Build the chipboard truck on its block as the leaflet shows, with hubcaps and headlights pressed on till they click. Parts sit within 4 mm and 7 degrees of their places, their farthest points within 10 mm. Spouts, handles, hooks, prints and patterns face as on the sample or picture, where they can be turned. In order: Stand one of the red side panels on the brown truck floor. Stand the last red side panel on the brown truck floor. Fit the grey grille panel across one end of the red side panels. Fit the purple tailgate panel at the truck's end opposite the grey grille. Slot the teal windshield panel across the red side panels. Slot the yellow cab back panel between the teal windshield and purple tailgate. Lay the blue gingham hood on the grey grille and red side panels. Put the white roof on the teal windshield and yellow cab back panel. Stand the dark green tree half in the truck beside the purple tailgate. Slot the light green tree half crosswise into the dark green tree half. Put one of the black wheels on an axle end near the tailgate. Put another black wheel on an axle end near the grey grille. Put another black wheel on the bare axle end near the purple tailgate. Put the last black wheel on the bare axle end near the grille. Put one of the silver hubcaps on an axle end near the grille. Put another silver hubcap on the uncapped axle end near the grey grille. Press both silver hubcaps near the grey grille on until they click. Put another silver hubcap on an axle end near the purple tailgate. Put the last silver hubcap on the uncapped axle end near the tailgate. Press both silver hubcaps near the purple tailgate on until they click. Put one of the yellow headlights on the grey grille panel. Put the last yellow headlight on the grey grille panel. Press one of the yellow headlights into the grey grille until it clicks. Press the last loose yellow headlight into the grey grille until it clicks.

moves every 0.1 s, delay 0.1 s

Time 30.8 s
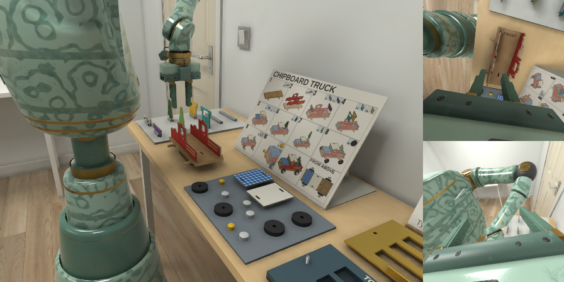C523 R492470476428526565569511572110e513467372 L476570478499600499590501544034e476478541

R536475518489523566500
R549484514488520570500
R560496509487518574500e494538489
R567512504487515577500e491539488
R570529499487513580500e489537488
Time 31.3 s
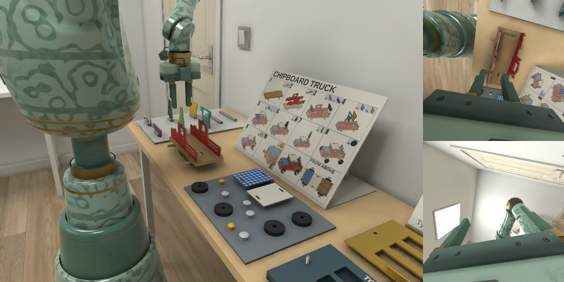C523 R517461483465469588516591538110e512485368 L476570478499600499590501544034e476478541

R567548494489510582500e487535487
R560565489491509582500e485534487
R550579485492508583500e483532486
R535590481493508583500
R518595477494509582500
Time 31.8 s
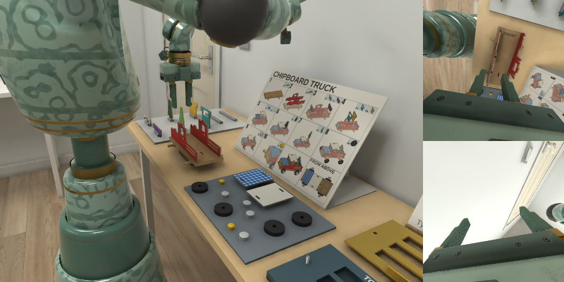C523 R548493478526482595409527530110e505502361 L476570478499600499590501544034e476478541

R503596472495510579500
R489593468495511576500
R479585466495512572500e480514484
R470573465494513567500e480512485
R465562463493514563500e481508485
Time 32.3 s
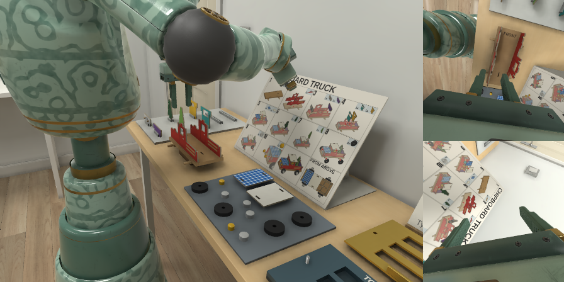C523 R545542463530536588463419546110e494513353 L476570478499600499590501544034e476478541

R462550462492513557500e483504485
R462540463492513551500e485502486
R462530466492512547500e486501487
R464521468492511542500e487499489
R467515470492510537500e489498490
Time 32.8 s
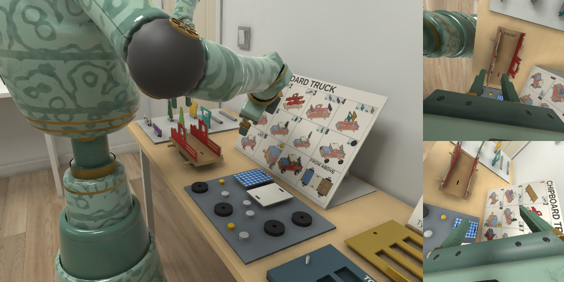C523 R525565444498562578555435553110e485516345 L476570478499600499590501544034e476478541

R470509473492508533500e491497491
R474505476492507529500e492498492
R478502479493506524500e493497493
R481501483494505520500e494497494
R485500486496504516500e496498496
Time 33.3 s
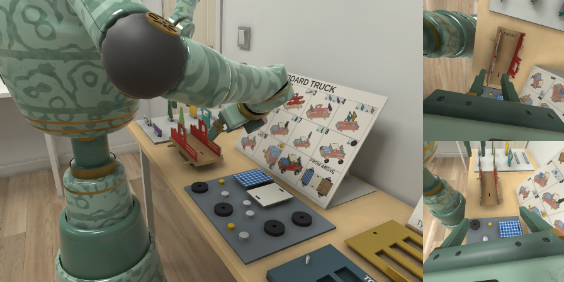C523 R511569431473564572586482547110e479514340 L476570478499600499590501544034e476478541

R488499489497502512500e497499497
R492499493497501509500e498499498
R495499496498501505500e499499499
hold
hold
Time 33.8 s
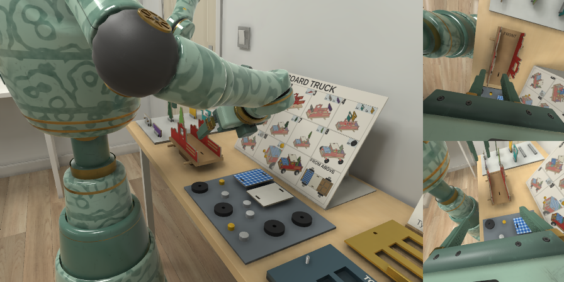C523 R506569426465562571590500544110e477513338 L476570478499600499590501544034e476478541

hold
R498509509 L499490502500501500500
R495521518 L498483507500503500509
R491533529 L493493525500513500500
R489541536500499499500 L487509543500524500535
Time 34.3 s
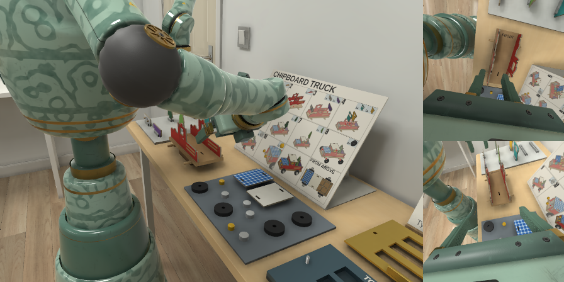C523 R505575431465561571590500544110e478517341 L475566480500600499592501540043e476475542

R489544539 L483518553500529501500
R489542537 L482520556500530501529
R492533527 L480520555500530500500e452525554
R494522518500500499500 L477519553500531500510e438535555
R496513510 L474520554501531500500e431531548
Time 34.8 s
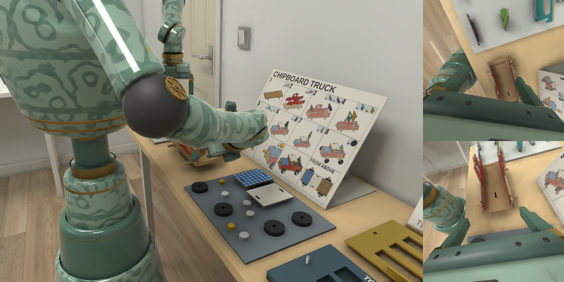C523 R500596449464561571589500545110e478534357 L466576508499600499599501487110e459482568

R498506505 L471520552501530499500e429522538
R499502502 L467519549501530499500e430513529
L464518547501530500500e429507522
L463518545500529500500e431502514
R500500499 L461518545500529500500e436496508
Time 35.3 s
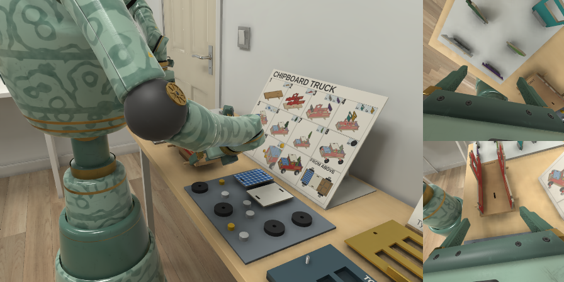C523 R499599451465561571589499545110e478536361 L450586535500600499577499436110e421493587

L462517542501527500500e446492503
L467516537501524500500e456492500
L479516524500516500500
L490516512500508500500
L497511503
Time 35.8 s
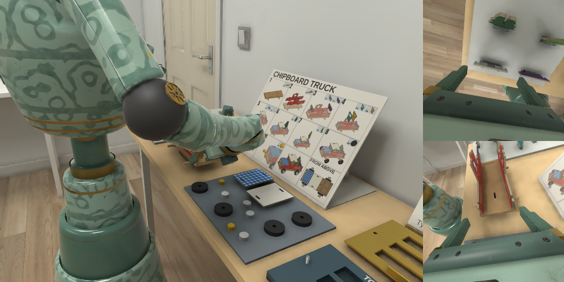C523 R499599451465561571589499545110e478536361 L434596554501600499546499411110e395490590

L500506500
L500503499
hold
hold
hold
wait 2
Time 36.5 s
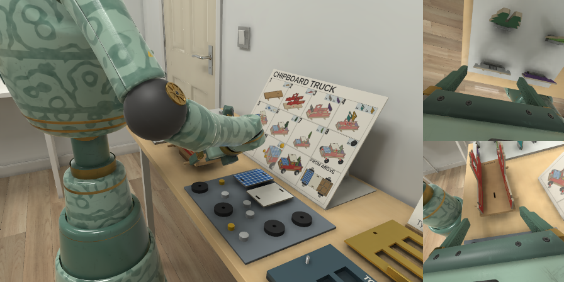C523 R499599451465561571589499545110e478536361 L434598554501600499545499411110e397492589

hold
R500505505500501500500 L500507501
R500511511500502501500 L500514502
R500513513500502501500 L499517502
R499511511 L500516501
R497508509500501500500 L500513500
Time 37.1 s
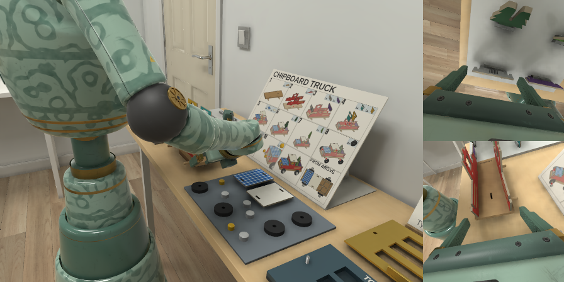C523 R500603455466561571590500543110e477539365 L434604555500600499545499411110e399494589

R496506508 L500510500500500500460
R497505506 L499506500500500500460
R499503503 L500502500500500500460
R499501501 L500500500500500500490
L500500500500500500490
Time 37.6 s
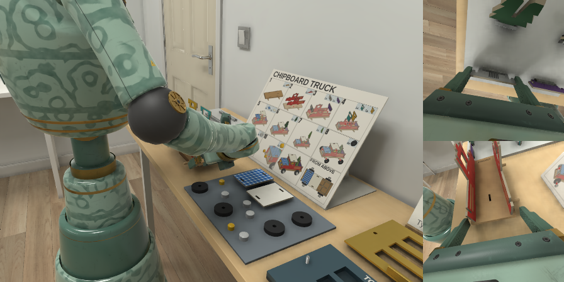C523 R498606459466561572591501542110e477541368 L434608554500600499545499411091e402497589

L500500500500500500490
R500500500500500500460
R500500500500500500460
R500499500500500500460
R500499500500500500490
R500499500501500500490
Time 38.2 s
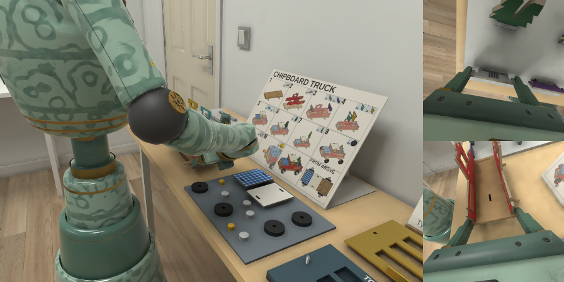C523 R498606459466561571591501542091e477541368 L434608555500600499545499411091e402497589

R500499500501500500490
hold
hold
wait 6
L499492500
L500483499
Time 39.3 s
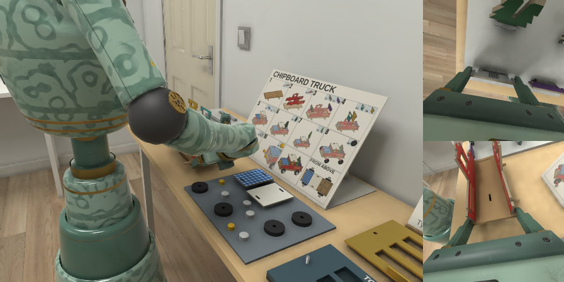C523 R498606459466561572590500543091e477541368 L434608555500600499545499411091e402497589

L502475497500502500500
L505471493500506500500
L517474481500518500500
L528481469500529501500
R500499500 L534486462501535501500
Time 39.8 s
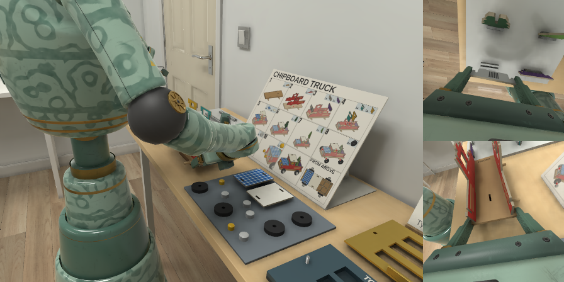C523 R498606459466561572591500542091e477541368 L437596551501600499534499406091e399492589

L535487460501537500500
L535487460500537500500e554507491
L535487461499536500500e557503486
L534488461500536500500
L535488461500536500500
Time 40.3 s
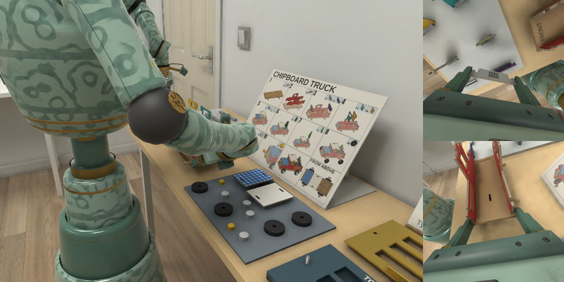C523 R498606459466561572591500542091e477541368 L455588530500600500467500405091e426497585

L535487460500536500500
L534487461500535500500
L530493465500532500500
L525501471499527500500
L515510483499516500500
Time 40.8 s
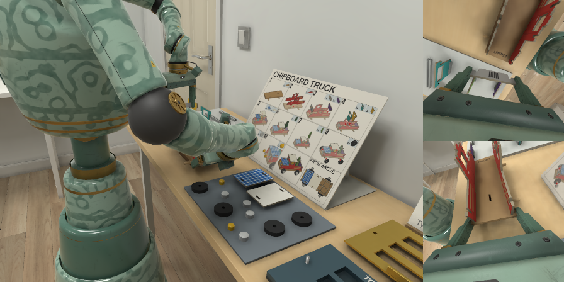C523 R498606459466561572590500543091e477541368 L473583509500600501417500445091e453496571

L505517494
L500515500
L499508500
L499503500
L499501500
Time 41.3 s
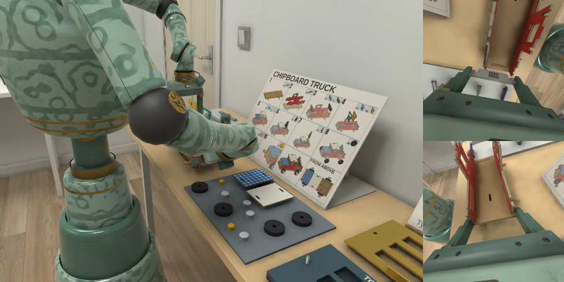C523 R498606459466561571591500543091e477541368 L477589504500600500410500457091e457500566

hold
hold
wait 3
L495499497
L491498495500498500500
L492498495
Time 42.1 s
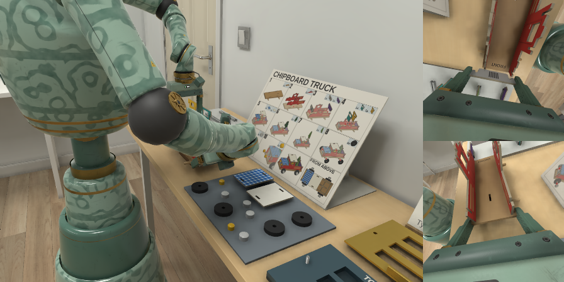C523 R498606459466561572590500543091e477541368 L476589504500600500410500457091e457500566

L495499497499499500500
L497500498
hold
hold
hold
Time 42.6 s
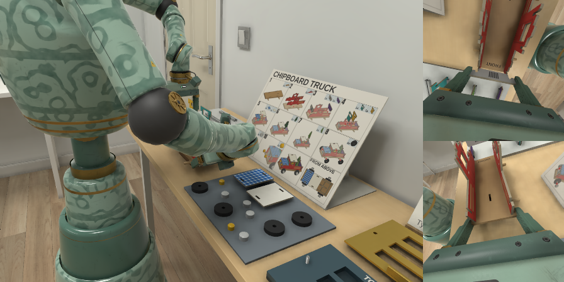C523 R498606459466561572591500543091e477541368 L474589502500600499411500455091e456501566

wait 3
L500500500501500499500
L500501500501499498500
L499501500501499497500
L499501500502500496500
L499502500502500497500
L500502500501500497500
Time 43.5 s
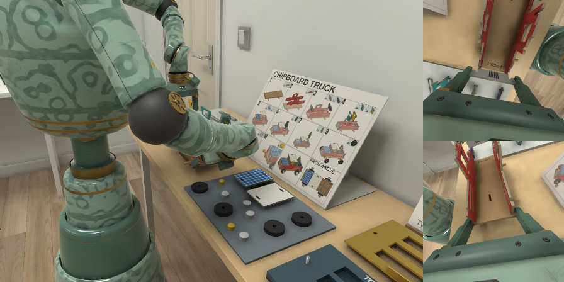C523 R498606459466561572591500543091e477541368 L474589503504600501411504455091e456502565

L500502500501500497500
L499503500
L500505500
L500505500
L499505500
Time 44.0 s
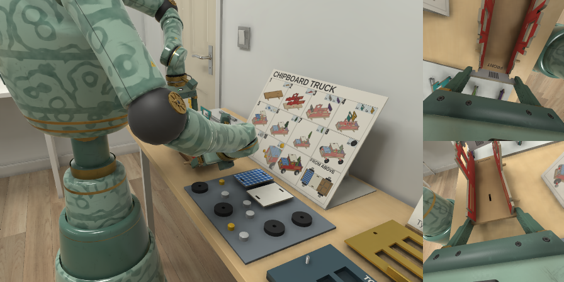C523 R498606459466561572591500543091e477541368 L474591503508600503411508455091e456503565

L499505500
L500505500
L500505500
L499505500
L498503500
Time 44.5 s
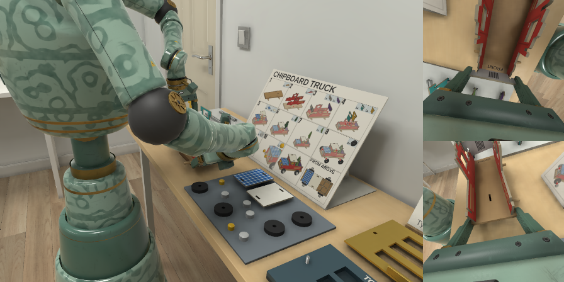C523 R498606459466561571591501542091e477541368 L474594502508600503411508455091e456505564

L498502500499500502500
L499502500498500504500
L499503500498500505500
L500503500498499505500
L500504500498500503500
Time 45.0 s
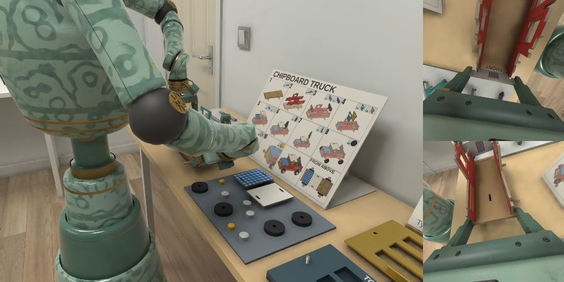C523 R498606459466561571590501543091e477541368 L474595502504600501411504455091e456505564

L500505501499500502500
hold
L499502500
hold
hold
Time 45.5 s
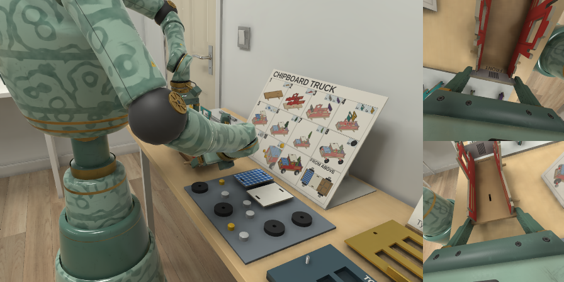C523 R498606459466561571590501543091e477541368 L474597502500600499411500454091e456506564

hold
L499503500
L499506501
L499507500
L499507500
L498508500500500500500
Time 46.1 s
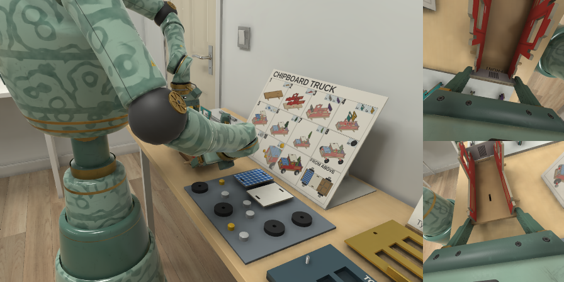C523 R498606459466561571590501543091e477541368 L474598503501600499411500454091e456506564

L498509500
L498509500
L498511500
L498511500
hold
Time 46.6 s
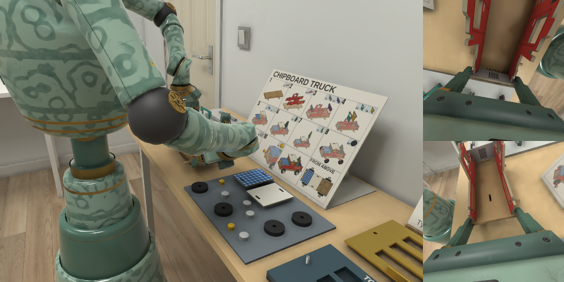C523 R498605459466561572590500543091e477541368 L474599503501600499411501454091e456507563

hold
L498508500
L498506500
L497504500499500500500
L496502499
L496501499499500500500
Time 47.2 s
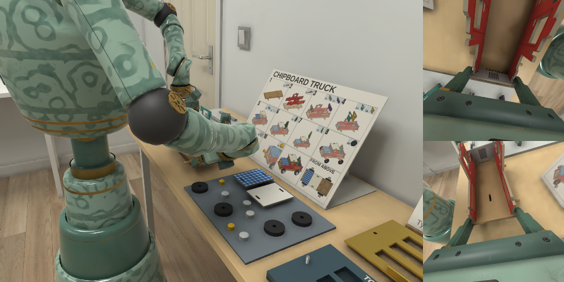C523 R498606459466561572590500543091e477541368 L474600503501600499411501454091e455508564

L495503499
L495504499
L497505499
L499506500
L500506501
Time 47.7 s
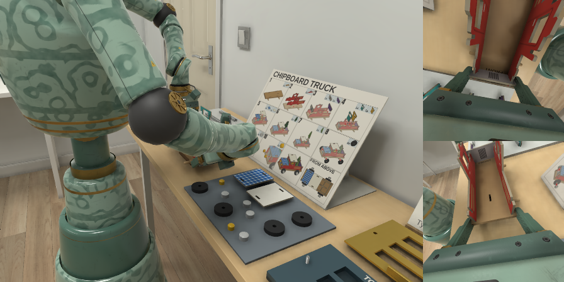C523 R498606459466561572590500543091e477541368 L474600503502600498411501454091e455508564

L500505501
L499505501
L498506500
L498507500
L497507500
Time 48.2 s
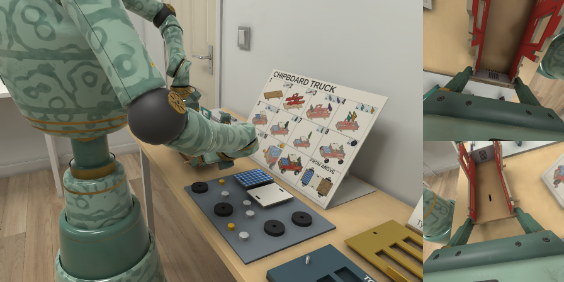C523 R498606459466561572591500543091e477541368 L474601503502600498411500455091e455508564

L498508500
L498509500
L499510500
hold
L499510501
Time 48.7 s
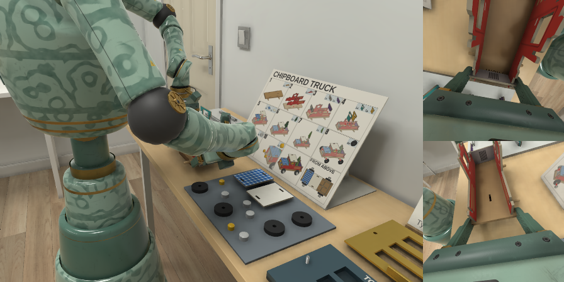C523 R498605459466561572590500543091e477541368 L474601502501600497411500454091e455508563

hold
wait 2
L499505500500500500515
L499499500
L500486500
L500472500500498499500
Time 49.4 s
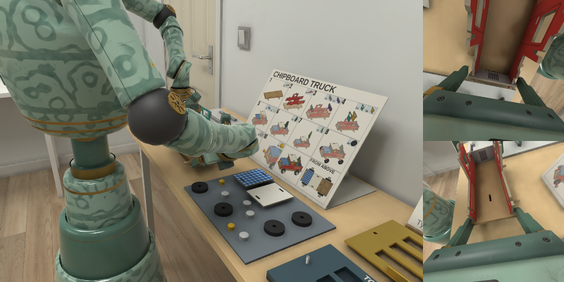C523 R498606459466560572590500543091e476541368 L474602503501600497411500455106e455509563

L499467501500493499500
L497469502500486500500
L495480504500475500500
L493493506500467500500
L492500506500463500500
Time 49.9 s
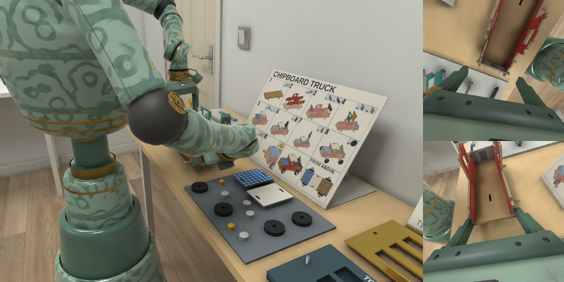C523 R498606459466560572590500543091e477541368 L473587504503600498423500436106e454501568

L492502506500463499500
L493502506500463499500
L493502506500462499500
L492503506499462499500
L492502506499463499500
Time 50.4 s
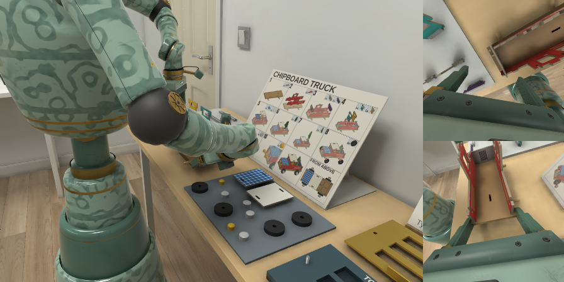C523 R498606459466560572590500543091e477541368 L469588507504600500481500402106e449503571

L492502506499463499500
L493502506499463499500
L492502506499463499500
L492502506499463499500
L492502506499463498500
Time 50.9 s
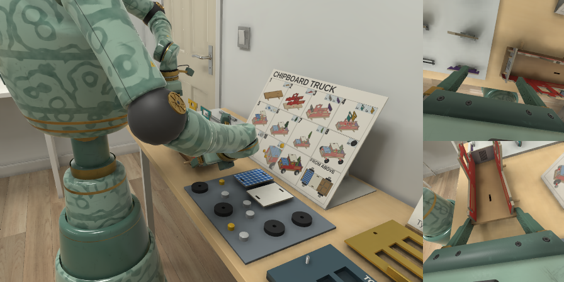C523 R498606459466560572590500543091e477541368 L465589510505600501549498413106e442507574

L492502506499463498500
L493502506498462498500
L492502506498462498503
L492502505498463498500
L492502505498463498500
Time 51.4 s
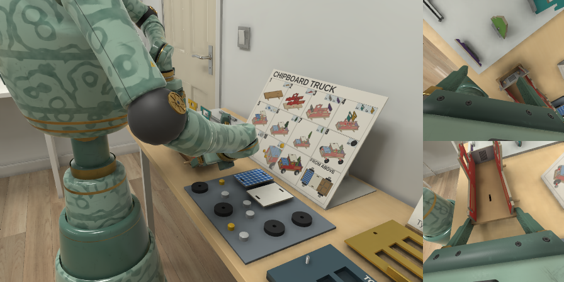C523 R498606459466560572590500543091e477541368 L461590514507600502594494465109e435510577

L493502506498463498500
L493502507498463498500
L492502506497463498500
L492502506497463498500
L492502506497463497500
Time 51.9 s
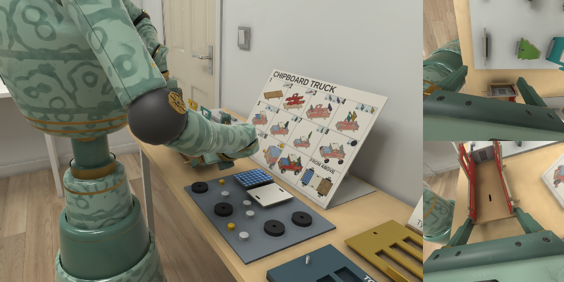C523 R498606459466560572590500543091e477541368 L457591517508600503594492534109e426513579

L492502506498463497500
L492502506497463498500
L493501505497463497500
L493501506497463497500e487500502
L493502506497463497500e488499502
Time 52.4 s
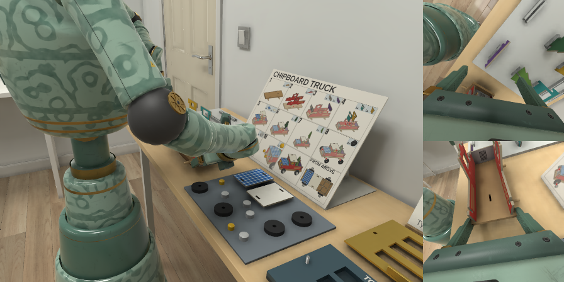C523 R498606459466560572590500543091e477541368 L453592520510599504550492586109e418515580

L492502506496463497500
L492502506496463497500
L492502506496463497500
L493503506497465497500
L494507504497473497500
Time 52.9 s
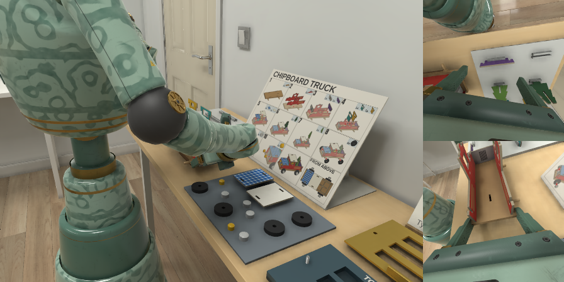C523 R498606459466560572590500543091e477541368 L449594524512599504482498598109e410515581

L496512503498482498500
L498511502499492499500
L500507500500498500500
hold
hold
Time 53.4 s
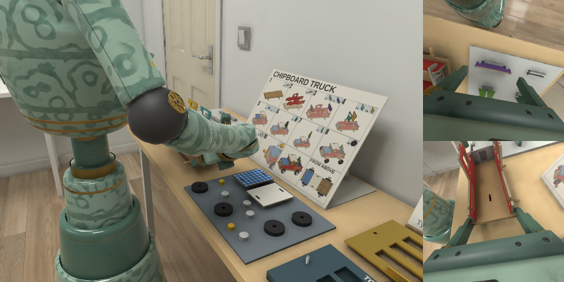C523 R498606459466560572590500543091e477541368 L448598525513599505454501589109e407517581

L499500500
hold
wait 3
L499507499
L499515498
L499518499
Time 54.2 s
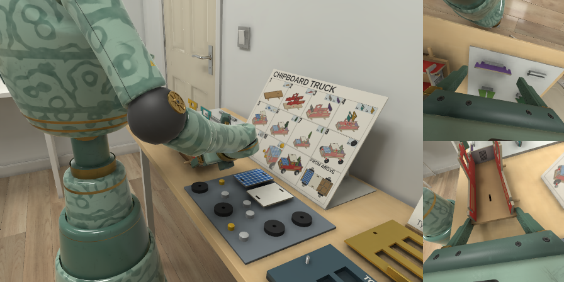C523 R498606459466560572590500543091e477541368 L448600525512599505455501589109e407517580

L499517500
L499514500
L500511500e504503498
L500506500
hold
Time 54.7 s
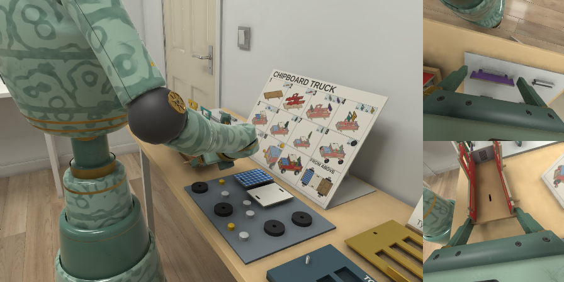C523 R498606459466560572590500543091e477541368 L447608525512599505455501589109e408521578

hold
L500499500500500499460
L500500500500500500460
L500500500500500500460
L500500500500500500490
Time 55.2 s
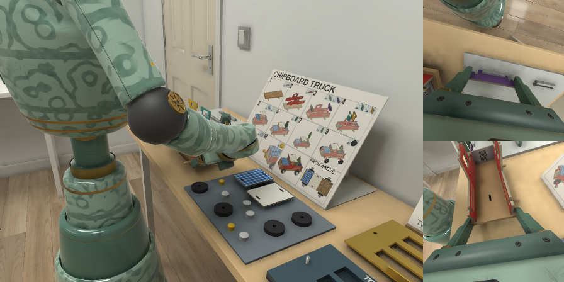C523 R498606459466560572590500543091e477541368 L447609525513599505455501589091e408521578

L500500500500500500490
L500500500500500500490
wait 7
L500501501
hold
hold
L500493501
L500483500
L501471499
L503464496500503500500
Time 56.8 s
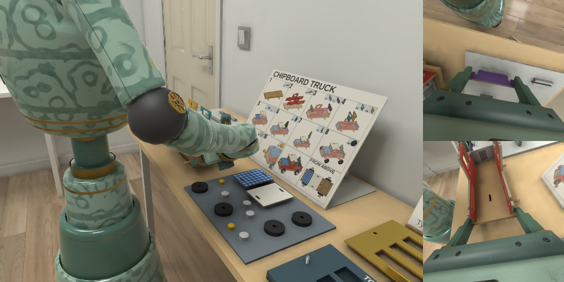C523 R498606459466560572590500543091e477541368 L447605525513599505455501589091e407519579

L514463483500512501500
L525465468500522502500e536505493
L532468458500529502500e551510485
L535472454500532502500e558509479
L536474452499533501500
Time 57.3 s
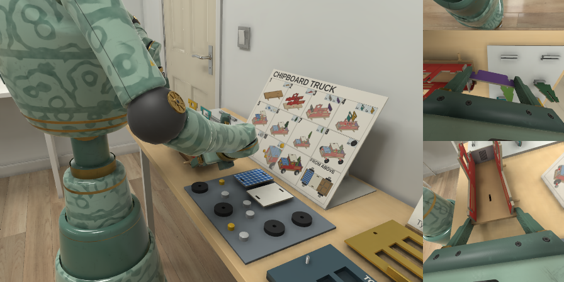C523 R498606459466560572590500543091e477541368 L456587513512599501482501598091e420519577

L537473452499533501500
L536473452499532500500
L536473453499532500500
L536473453499533499500
L536473452498533498500
